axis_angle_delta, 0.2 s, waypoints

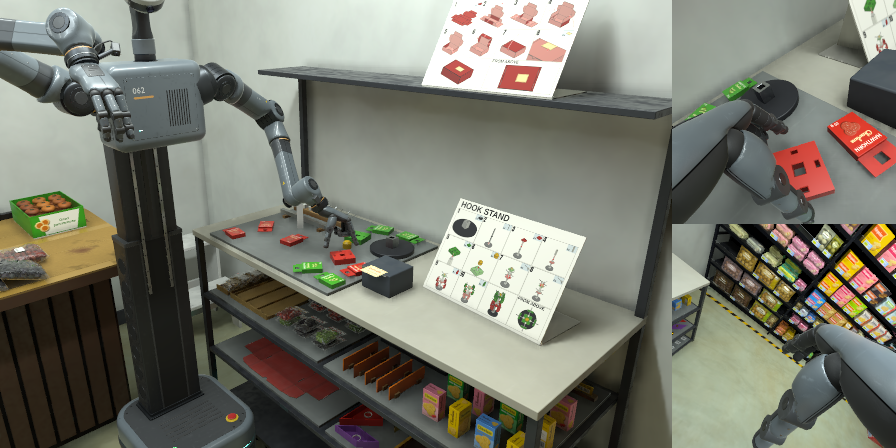R 524 -303 590, 0 0 -100, 100 0 0, 96, tips 17 -13 122, 29 106 123, 6 107 125, -18 107 121. L 381 470 72, 31 -17 -94, -36 -93 5, 64, tips 17 9 123, 28 -97 126, 6 -44 75, -13 -40 67. Base. Camera 1685 -734 806, -69 63 -35, 67 74 -1

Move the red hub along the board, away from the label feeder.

right position: 0.1 0.0 0.0
left position: 0.1 0.0 -1.5; rotation: 0.44 -0.69 0.58 0.2; gripper: 5.6; thumb: 0.0 -0.8 0.1; index: 0.0 0.0 -0.1; middle: 0.0 0.0 0.0; ring: 0.0 0.0 0.0
